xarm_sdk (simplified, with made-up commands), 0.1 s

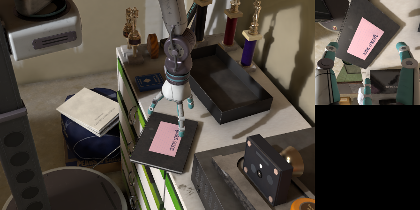R 305 -283 105, 0 0 -100, 71 -71 0, 119, tips 0 -68 124, 59 34 123, -59 34 123. Camera -130 -925 801, 39 66 -65, 87 -48 3
arm.set_servo_cartesian([305.1, -283.1, 104.9, 179.9, 0.0, 45.0])
arm.set_gripper_position(850)
arm.move_thumb(0.0, -68.0, 123.5)
arm.move_index(58.5, 33.8, 123.5)
arm.move_middle(-58.8, 34.0, 123.2)

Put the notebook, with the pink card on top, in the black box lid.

arm.set_servo_cartesian([305.0, -282.9, 105.4, 179.8, 0.0, 45.0])
arm.set_gripper_position(832)
arm.move_thumb(0.0, -62.0, 125.5)
arm.move_index(56.5, 32.8, 124.5)
arm.move_middle(-55.8, 32.0, 124.2)
